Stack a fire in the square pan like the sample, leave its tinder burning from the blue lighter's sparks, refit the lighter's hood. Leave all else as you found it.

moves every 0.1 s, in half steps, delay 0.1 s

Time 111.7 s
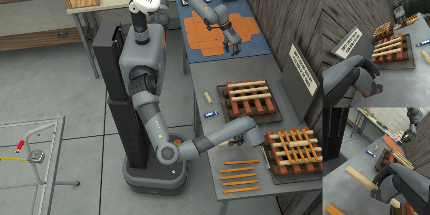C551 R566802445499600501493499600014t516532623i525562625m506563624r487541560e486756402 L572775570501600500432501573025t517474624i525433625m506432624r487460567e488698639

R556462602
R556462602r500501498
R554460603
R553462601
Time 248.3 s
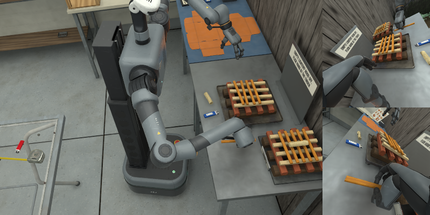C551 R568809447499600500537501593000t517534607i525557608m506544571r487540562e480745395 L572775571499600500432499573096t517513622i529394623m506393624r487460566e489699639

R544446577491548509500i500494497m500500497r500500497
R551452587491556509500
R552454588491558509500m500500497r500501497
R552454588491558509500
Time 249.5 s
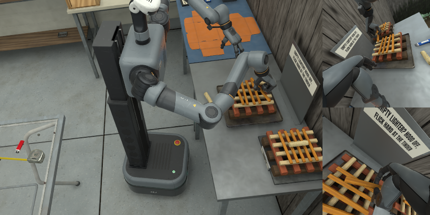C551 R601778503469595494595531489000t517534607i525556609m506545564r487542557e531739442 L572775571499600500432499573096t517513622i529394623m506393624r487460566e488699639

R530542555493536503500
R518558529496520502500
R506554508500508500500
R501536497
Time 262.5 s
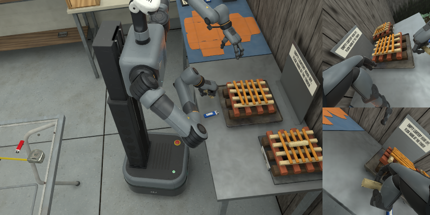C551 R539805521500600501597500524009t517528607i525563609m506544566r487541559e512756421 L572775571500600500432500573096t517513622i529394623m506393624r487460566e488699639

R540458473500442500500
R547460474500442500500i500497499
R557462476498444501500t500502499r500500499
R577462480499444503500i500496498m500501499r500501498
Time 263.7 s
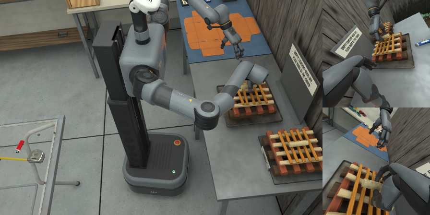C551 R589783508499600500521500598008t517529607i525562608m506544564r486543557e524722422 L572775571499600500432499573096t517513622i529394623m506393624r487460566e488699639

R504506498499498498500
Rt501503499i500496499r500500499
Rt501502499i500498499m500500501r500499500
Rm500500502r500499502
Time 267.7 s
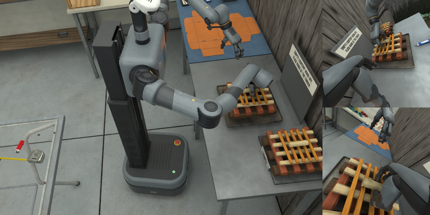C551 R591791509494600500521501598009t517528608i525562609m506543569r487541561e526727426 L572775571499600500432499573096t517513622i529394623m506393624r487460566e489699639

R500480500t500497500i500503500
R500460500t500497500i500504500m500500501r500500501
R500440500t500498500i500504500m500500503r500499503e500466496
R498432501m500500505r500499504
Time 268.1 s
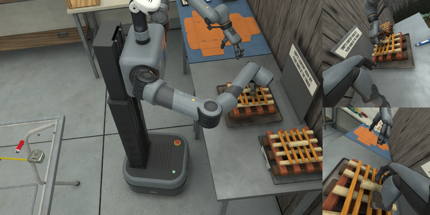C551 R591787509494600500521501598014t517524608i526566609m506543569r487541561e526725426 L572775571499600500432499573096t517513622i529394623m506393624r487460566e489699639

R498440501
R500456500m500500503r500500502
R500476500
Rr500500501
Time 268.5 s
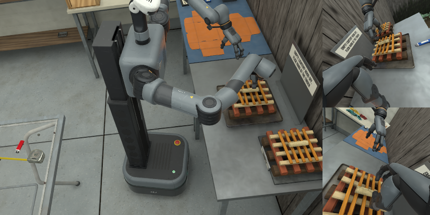C551 R591775509495600500521501598016t517524608i526568609m506543574r487540565e526719425 L572775571499600500432499573096t517513622i529394623m506393624r487460566e488699639

Rr500500501
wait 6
Rt500499502i500503504
Rt500491510i501512512
Rt500477515i502526515
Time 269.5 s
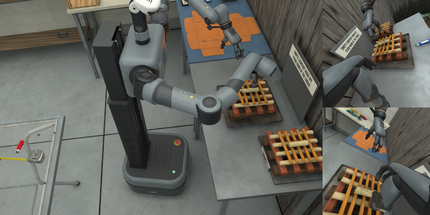C551 R591774509494600500521501598018t517523609i526571612m506543575r487540567e526719425 L572775571499600500432499573096t517513622i529394623m506393624r487460566e488699639

Rt500472512i502529510
Rt500474504i502522502
hold
Rt500493498
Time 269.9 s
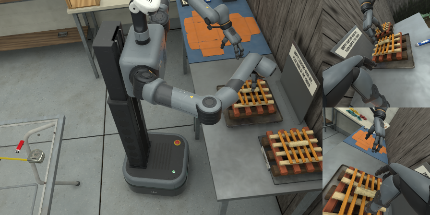C551 R591774509494600500521501598066t517491623i529604624m506543575r487540567e526719425 L572775571499600500432499573096t517513622i529394623m506393624r487460566e488699639

hold
hold
B499500500
B490500500
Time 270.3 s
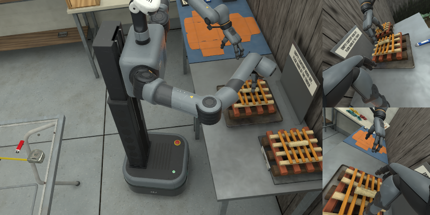C551 R591774509494600500521501598069t516487622i529603624m506543575r487540567e526719425 L572775571499600500432499573096t517513622i529394623m506393624r487460566e488699639

B475500500
B462500500
B457500500
B462500500
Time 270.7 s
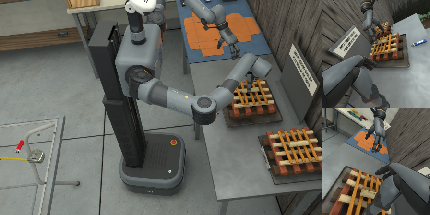C551 R580774511494600500521502598070t516487622i529603624m506543575r487540567e512719427 L562776572499600500432499573096t517513622i529394623m506393624r487460566e475699641

B476500500
hold
hold
hold
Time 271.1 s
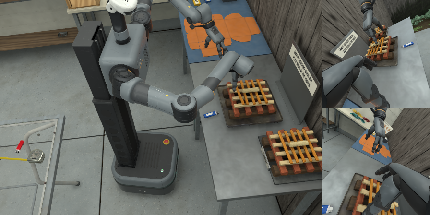C551 R570773512495600500521501598070t516487622i529603624m506543575r487540567e506719428 L551775574500600500432500573096t517513622i529394623m506393624r487460566e468699642

hold
hold
hold
hold
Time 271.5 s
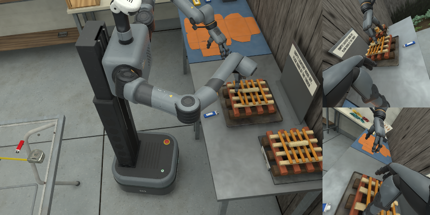C551 R571774512494600500521501598070t516487622i529603624m506543575r487540567e506719428 L552775574499600500432500573096t517513622i529394623m506393624r487460566e469699642

hold
hold
hold
hold
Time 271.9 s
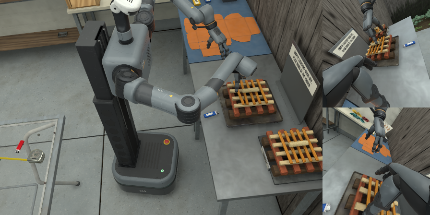C551 R571774512494600500521502598070t516487622i529603624m506543575r487540567e506719428 L553775574499600500432499573096t517513622i529394623m506393624r487460566e469699642

hold
hold
hold
hold
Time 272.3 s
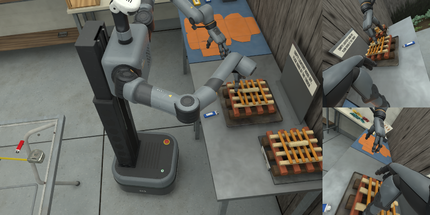C551 R571774512494600500521501598070t516487622i529603624m506543575r487540567e506719428 L553775574499600500432499573096t517513622i529394623m506393624r487460566e469699642

hold
hold
hold
hold
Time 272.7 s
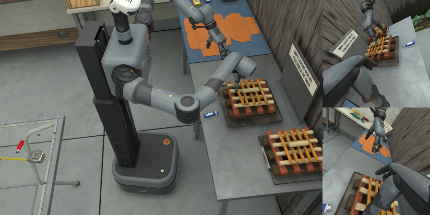C551 R571774512494600500521501598070t516487622i529603624m506543575r487540567e506719428 L553775574499600500432500573096t517513622i529394623m506393624r487460566e469699642

R482512490501514502500t501506502i500497501 L513492481497508484500t500490502i499508502m500504500
R463524482503528503500t500509503i500498501 L524484462494516468500t500484502i499514502m500509500
R447536471504540505500t500512503i499494501m500500498r500500498 L530480446492520459500t500483501i499515501m500512500
R439540469505546506500t500502501i500498500m500501500r500500501 L532476441491522456500t500487500i499511500m500512500
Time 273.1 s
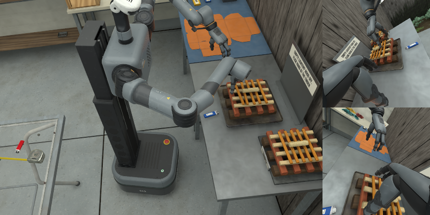C551 R564778509493600502538501592059t517495624i528599626m506543574r487540566e500718420 L558772567518598496440514579077t517498624i528407625m506402624r487460566e470700642

R450532477505536506500t500502500i500499500r500500499 L526482455492518464500t500488500i499510500m500512500
R471518489504520505500t500505501i500498501m500500498r500500498 L513492476495512480500t500486500i499511500m500512500
R485510496501512502500m500500497r500500497 L508498488497506488500t500484500i499511500m500512500
R487510495501510502500m500500497r500500497e491496489 L507496490497504488500t500488500i499511500m500512500
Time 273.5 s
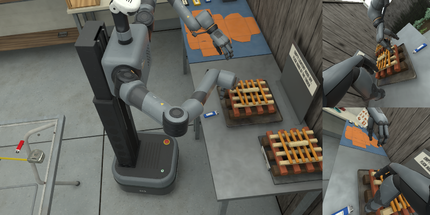C551 R557783505490599507555500584053t517499625i528594627m506544573r487540565e494718413 L562769560534593490452527584051t517484624i527419625m506415625r487460566e473701642

R488508492501510502500t500502500m500500497r500500497e491494491 L504496489498504490500i499511500m500512500
R485508491501510502500m500500497r500500497e491498489 L508492488498506490500t500499500i499506500m500511500
R485508491501510502500t500491498i501507498m500500503r500500502e489500490 L509490487497506488500t500499500i500504500m500505500e507502501
R488510492501510502500m500500505r500500505 L505494487498506490500t500501500i500502500m500500499e506512504
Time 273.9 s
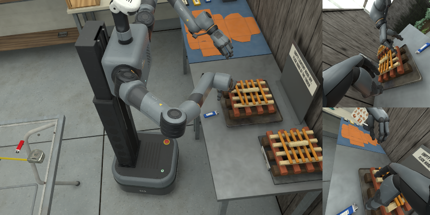C551 R554785504490599508561500579050t517502625i528593627m506544569r487540561e492718411 L564768557541590487457532585029t517476624i526430625m506429625r487460566e474702642

R489510494501510502500i500504498m500500505r500500505 L504498485498506490500t500495499i500504499m500501499r500500499e507520506
R486510493501510502500i500501499 L504498485498506490500t500501500i500501499m500500501r500500501e507528506
R483508492503512501500 L503498488498506490500t500496499i500503499m500503500r500500499e505534506
R480512490503516501500 L502494481496508486500t501492498i500504499m500505499r500500497
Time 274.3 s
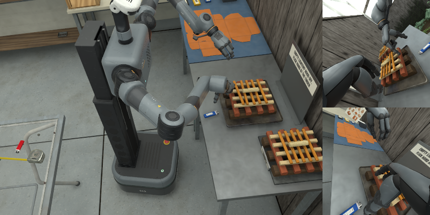C551 R550787503489599510568500573061t517493624i528599625m506544575r487540566e488719408 L565767554548586483464537586026t517474623i525433624m506430625r487460567e476707643

R477516489501518502500 L505492478497508484500t501490498m500505498
R474518488502518504500 L507490477496510482500t500503501i500497501m500500501r500500502
R473518488503520503500 L507490477495510480500r500500503
R474518486503520503500 L505492478495510480500m500498501
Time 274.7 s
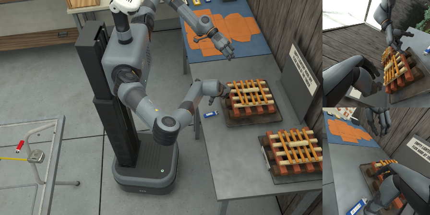C551 R546790500489599512576501565062t517493624i528599625m506544575r487540567e485721405 L566766549556580478474542587019t517470623i525434624m506433624r487460565e476715644

R460526481502528504500 L501488464494514472500
R443538471503542507500 L499484445490520459500
R429546466506552508500 L491480434490524450500
R427548465508554507500 L483478431489526448500
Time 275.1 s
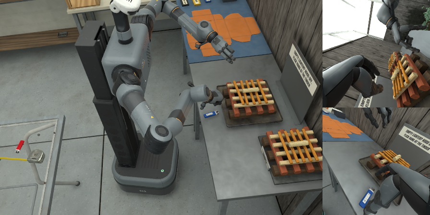C551 R534798495489598519592503538062t517493624i528599625m506544575r487540567e473729399 L567762538572559464501551586025t517474623i525432625m506432624r487460567e476743642

R441546472504544505500 L471478427489526448500
R463542482502528504500e471528494 L460480428489526448500
R483530492501514502500e491514500 L449482427489528448500
Re497506499 L442482426489528448500
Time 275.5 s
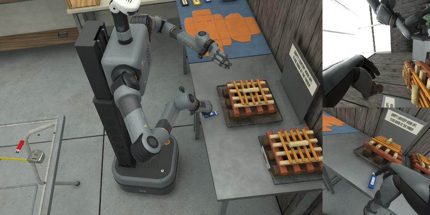C551 R525806491491597524599505516062t517493624i528599625m506544575r487540567e465735397 L560757523580529447533551579025t517474623i525432625m506432624r487460567e473765632

R500502500 L434480425489526448500
L432480424489526448500
L440482433491524456500
L457486449493518466500
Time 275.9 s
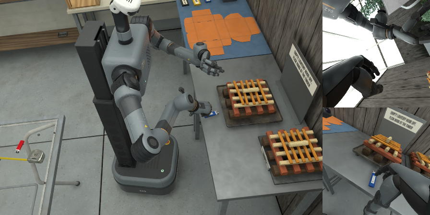C551 R525807491491597524599505515062t517493624i528599625m506544575r487540567e465736397 L546751507572494431565538566025t517474623i525432625m506432624r487460567e468784615

L475492470495512480500
L489496490498506492500
L497500499
hold
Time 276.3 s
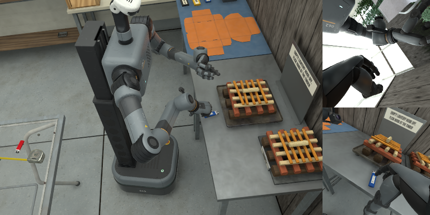C551 R525807491491597524599505516062t517493624i528599625m506544575r487540567e465736397 L541750501566483427574530560025t517474623i525432625m506432624r487460567e469787609

hold
R499510498502500499500
R497522499504500498500
R497530499
R498532501
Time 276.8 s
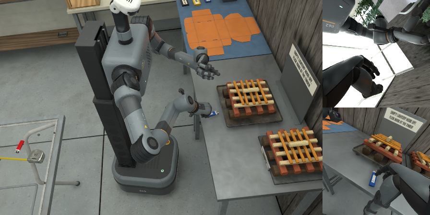C551 R524810491492597525599504516062t517493624i528599625m506544575r487540567e464739397 L541750501566484427574530560025t517474623i525432625m506432624r487460567e469787609

R500526500
R500518500
R493510499
R481504498
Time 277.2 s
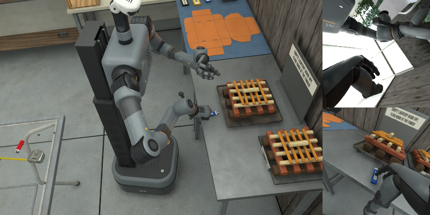C551 R524814491492596525599504516062t517493624i528599625m506544575r487540567e463741398 L541750501566484427574530560025t517474623i525432625m506432624r487460567e469787609

R474502496
R474502496i500498501
R482490499
R493474499
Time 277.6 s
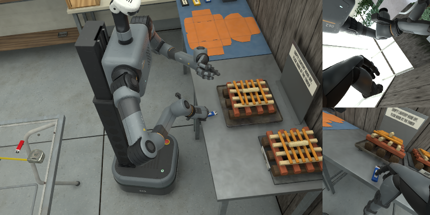C551 R520815490493596525599504516063t517493624i529601624m506544575r487540567e460741397 L541750501566484427574530560025t517474623i525432625m506432624r487460567e469787609

R510464502
R525466506
R544476510e536486507
R560488512i500501500
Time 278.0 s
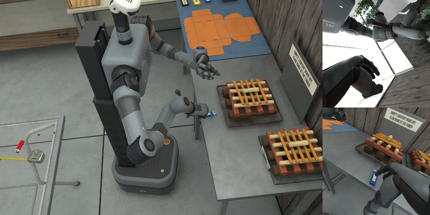C551 R521809491492597525599504516061t517493623i528598625m506544575r487540567e461738396 L541750501566484427574530560025t517474623i525432625m506432624r487460567e469787609

R560496512
R549500511 L500500500
R529500506
hold
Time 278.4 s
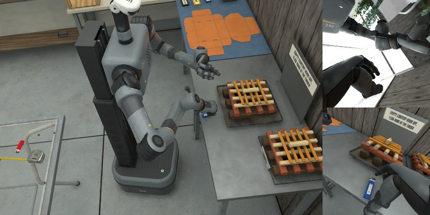C551 R533807493492596525599504516062t517493623i528599625m506544575r487540567e470738399 L541750501566484427574530560025t517474623i525432625m506432624r487460567e469787609

hold
hold
R502500499500502500500
R509508500500504500500
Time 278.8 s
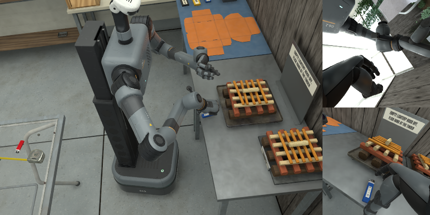C551 R535807493492596525599504516062t517493623i528599625m506544575r487540567e471738400 L541750501566484427574530560025t517474623i525432625m506432624r487460567e469787609

R513516500500504500500
R511522499500504500500
R504526500
R500528500
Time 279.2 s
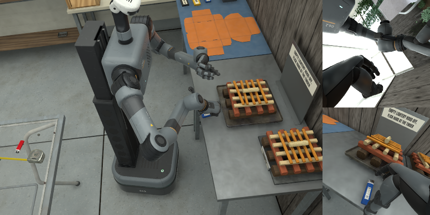C551 R537810493493596525599504513062t517493623i528599625m506544575r487540567e472741401 L541750501566484427574530560025t517474623i525432625m506432624r487460567e469787609

R500526500
R500520500
R500514500t500503500i500498500
R500508500t500509500i499493500
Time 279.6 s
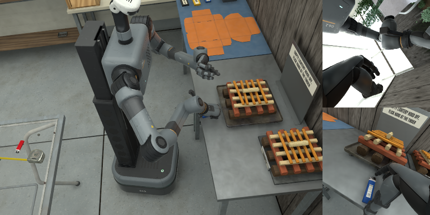C551 R537816493493596525599504513062t517493623i528599625m506544575r487540567e472744402 L541750501566484427574530560025t517474623i525432625m506432624r487460567e469787609

R499504498t500512500i499490500
Rt500510500i499490500
R500500500t500501500i500501500
R500494500t501506501i500495501m500500499r500500499
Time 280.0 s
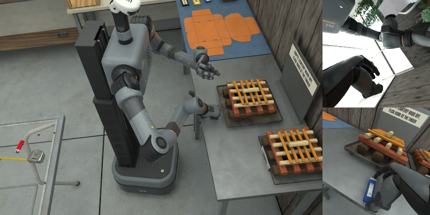C551 R537817493493596525599504513051t516501623i528593625m506544575r487540567e472745402 L541750501566484427574530560025t517474623i525432625m506432624r487460567e469787609

R500486500t501514501i499488501m500500497r500500497
R500472500502500499500t501519501i498481501
R503456497504500494500m500500497r500500497e495472489
R507442492511498486500t502518500i499481500m500500497r500500497
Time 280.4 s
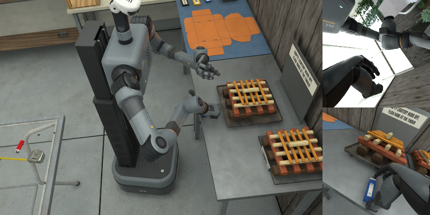C551 R537814493493596526599504513049t516503624i528593626m506544572r487540564e471744401 L541750501566484427574530560025t517474623i525432625m506432624r487460567e469787609

R511432486518498476500m500500497r500500497
R516422477524498467500t503518500m500500497r500500497
R521414473530496460500m500500497r500500497
R521410473533496456500m500500497
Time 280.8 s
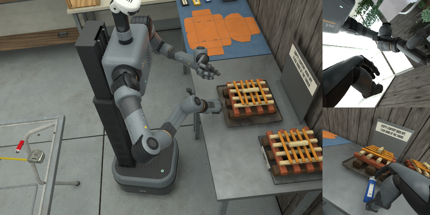C551 R540799490509593537598486513049t515502624i528592626m506544569r487540561e462738396 L541750501566484427574530560025t517474623i525432625m506432624r487460567e469787609

R521410475533496456500t503519500m500500497r500501498
R522412477533496456500m500500497
R524414476535496455500m500501498r500501499 L502500499
R525416469535496455500t503519500r500501499 L510498489
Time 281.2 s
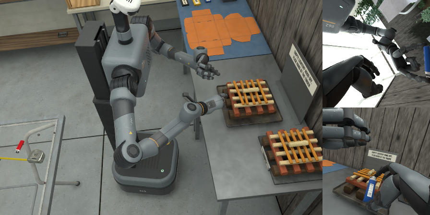C551 R547776486537571560586449508049t516502624i528592626m506544564r487541558e440752397 L541750501566484427574530560025t517474623i525432625m506432624r487460567e469787609

R526416466534498458500t504516500i499486500m500501499r500501498 L520494477
R527418468534500458500t503517500i498484500r500501499 L531492466
R527422472532500459500t503518500i498482500 L537492461
R523438478526500466500 L532494465
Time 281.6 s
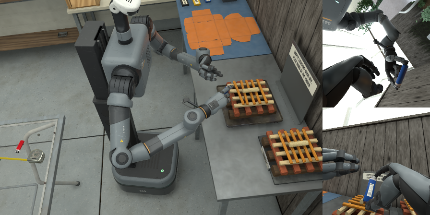C551 R552757480553540574565425494050t517502624i528592625m506545563r486542556e433778416 L546748495566483427574530560025t517474623i525432625m506432624r487460567e477787604

R516456486520498476500t502519500 L522494477
R506476495 L509496487
R502492499505500496500
hold
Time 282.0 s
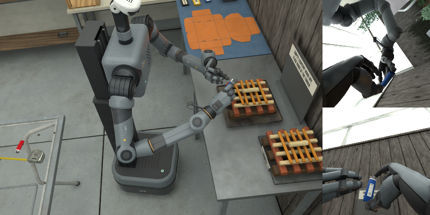C551 R555748477557524578554417486050t517503624i528592625m506545563r486543556e435785424 L550747491566483427574530560025t517474623i525432625m506432624r487460567e481787601

R500500500
L501500502
hold
hold
L501500502
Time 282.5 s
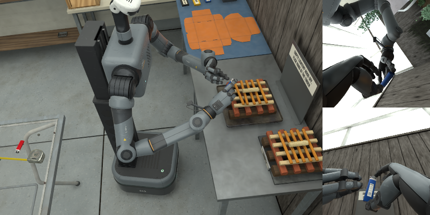C551 R555748477557523579553417485050t516503624i528592625m506545563r486543556e435785425 L550747491566484427574530560025t517474623i525432625m506432624r487460567e481787601

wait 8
Rt503518500
hold
hold
hold
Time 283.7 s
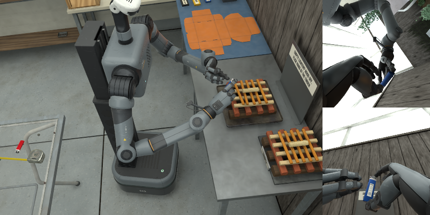C551 R555748477557523579554417485050t517502624i528592625m506545563r486543556e435785425 L550747491566484427574530560025t517474623i525432625m506432624r487460567e481787602

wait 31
Rt502518500
hold
Ri498481500
hold
hold
hold
hold
hold
hold
hold
hold
hold
hold
hold
hold
hold
hold
L505498487497504503500
L512498473496508506500
L520496467497506503500
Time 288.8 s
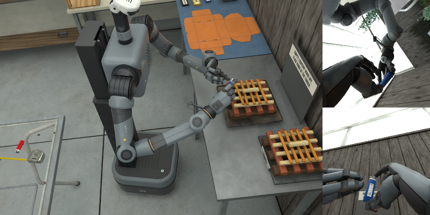C551 R555748477557523579553417485050t517502624i528592625m506545563r486543556e435785425 L551747489564484425575533557025t517474623i525432625m506432624r487460567e483787599

L523494469498504501500t500497500i500503500m500503500
L521494475t500495500i499506500m500505500
L517494479t500495500m500505500
L509496487t500496500i499506500m500505500
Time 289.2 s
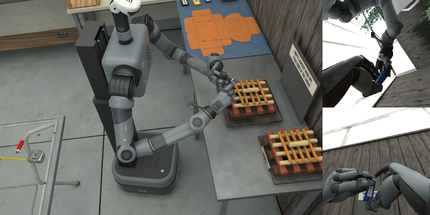C551 R555748477558523579554417485050t517502624i528592625m506545563r486543556e435785425 L556746483563483424576534556017t517470624i525437625m506436625r487460567e489786594

Lt500496500i499506500m500505500
Lt500501500i499506500m500505500
Li499506500m500505500
Li500502500m500505500
